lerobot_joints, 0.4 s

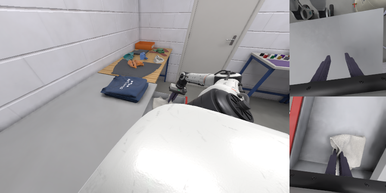R joints 120 111 -139 59 -73 62 -165, 205 -732 754, 25 8 -96, 90 33 27, 9. L joints 113 63 -108 116 100 -87 60, 399 285 969, 0 0 -100, -14 99 0, 50. Torso joints 358. Base. Head -62 40. Camera 110 -75 1337, 36 -68 -64, -88 -47 0
{"right_j1.pos": 119.9, "right_j2.pos": 111.3, "right_j3.pos": -138.6, "right_j4.pos": 59.0, "right_j5.pos": -72.6, "right_j6.pos": 61.9, "right_j7.pos": -165.1, "right_grip.pos": 7, "left_j1.pos": 112.7, "left_j2.pos": 62.9, "left_j3.pos": -108.4, "left_j4.pos": 116.5, "left_j5.pos": 100.0, "left_j6.pos": -87.4, "left_j7.pos": 59.7, "left_grip.pos": 39, "t1.pos": 358.4, "forward.pos": 0.0, "left.pos": 0.0, "turn_left.pos": 0.0, "pan.pos": -62.1, "tilt.pos": 40.1}

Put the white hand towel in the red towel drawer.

{"right_j1.pos": 118.3, "right_j2.pos": 114.5, "right_j3.pos": -140.6, "right_j4.pos": 59.4, "right_j5.pos": -72.9, "right_j6.pos": 57.5, "right_j7.pos": -160.9, "right_grip.pos": 4, "left_j1.pos": 112.8, "left_j2.pos": 62.9, "left_j3.pos": -108.4, "left_j4.pos": 116.5, "left_j5.pos": 100.1, "left_j6.pos": -87.5, "left_j7.pos": 59.7, "left_grip.pos": 39, "t1.pos": 358.4, "forward.pos": 0.0, "left.pos": 0.1, "turn_left.pos": 0.0, "pan.pos": -62.0, "tilt.pos": 40.1}
